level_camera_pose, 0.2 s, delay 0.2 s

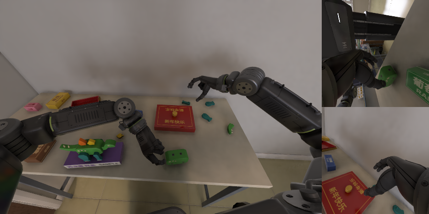R 148 319 419, -46 88 13, -31 -29 90, 62, tips 13 2 105, 20 76 105, 5 76 105, -8 33 56, -18 33 50. L -2 421 196, 67 74 8, -12 0 99, 56, tips 13 -6 105, 20 -74 106, 5 -74 105, -8 -34 55, -18 -33 50. Base. Camera 498, 0 70 72, 100 0 0
R537580355454588513469471590062t500500500i500500500m500500500r500500500l500500500 L500605299567574508488500599056t500500500i500500500m500500500r500500500l500500500 B500500500

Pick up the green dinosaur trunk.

Rr500500499 L502611298567574508488500599056m500499500
